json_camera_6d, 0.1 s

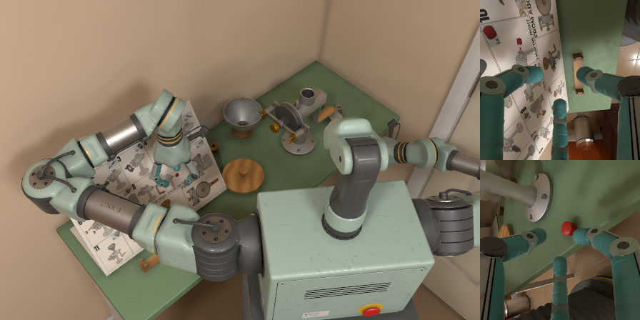R 341 -23 1511, -71 -2 71, 46 75 47, 36, tips 0 -26 147, 22 13 147, -22 13 147. L -160 42 1259, 0 62 78, 90 34 -27, 45, tips 0 30 146, 26 -15 147, -26 -15 147. Base. Camera 1227, 0 -62 -79
{"right": {"position": [0.341, -0.023, 1.511], "rotation": [0.541, -0.658, 0.524, 0.456, 0.753, 0.474], "gripper": 0.036, "thumb": [0.000, -0.026, 0.147], "index": [0.022, 0.013, 0.147], "middle": [-0.022, 0.013, 0.147]}, "left": {"position": [-0.160, 0.042, 1.259], "rotation": [0.429, -0.706, 0.563, 0.903, 0.335, -0.269], "gripper": 0.045, "thumb": [0.000, 0.030, 0.146], "index": [0.026, -0.015, 0.147], "middle": [-0.026, -0.015, 0.147]}, "base": [0.000, 0.000, 0.000]}

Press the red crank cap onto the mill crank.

{"right": {"position": [0.340, -0.023, 1.512], "rotation": [0.542, -0.658, 0.523, 0.457, 0.753, 0.473], "gripper": 0.036, "thumb": [0.000, -0.026, 0.147], "index": [0.023, 0.014, 0.146], "middle": [-0.022, 0.014, 0.146]}, "left": {"position": [-0.160, 0.042, 1.259], "rotation": [0.429, -0.707, 0.562, 0.903, 0.335, -0.268], "gripper": 0.045, "thumb": [0.000, 0.030, 0.146], "index": [0.027, -0.016, 0.147], "middle": [-0.026, -0.016, 0.147]}, "base": [0.000, 0.000, 0.000]}
